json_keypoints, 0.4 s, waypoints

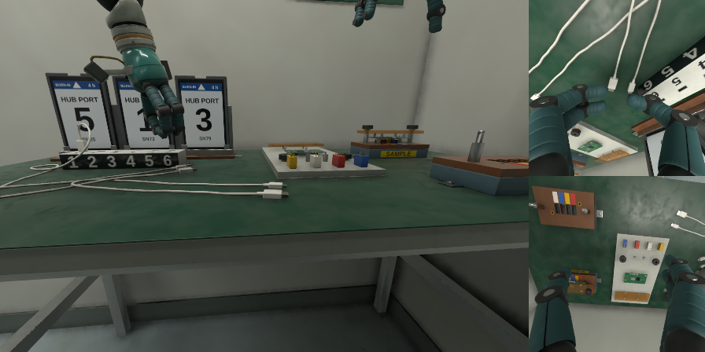R 505 -339 272, 0 0 -100, 0 100 0, 126, tips 0 -75 146, 12 74 147, -12 74 147. L 608 70 74, 6 -18 -98, 86 51 -5, 24, tips 0 21 130, 12 -20 130, -12 -21 130. Base. Camera 179 -22 101, 94 -23 -26, -24 -97 0
{"right": {"points": [505.3, -338.5, 392.4, 505.3, -411.7, 272.5, 505.3, -265.6, 272.4], "thumb": [0.0, -74.9, 145.6], "index": [11.5, 73.6, 146.7], "middle": [-11.5, 73.6, 146.7]}, "left": {"points": [600.8, 92.1, 191.7, 626.7, 81.4, 72.9, 588.4, 58.8, 74.9], "thumb": [0.0, 21.2, 129.8], "index": [11.5, -20.2, 130.4], "middle": [-11.5, -20.6, 130.5]}, "base": [0.0, 0.0, 0.000]}

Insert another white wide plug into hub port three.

{"right": {"points": [505.3, -338.6, 392.5, 505.4, -411.7, 272.5, 505.4, -265.6, 272.4]}, "left": {"points": [600.1, 51.9, 143.1, 628.8, 59.9, 24.8, 586.8, 45.0, 22.0], "thumb": [0.0, 21.1, 129.8], "index": [11.5, -20.1, 130.4], "middle": [-11.5, -20.9, 130.2]}}
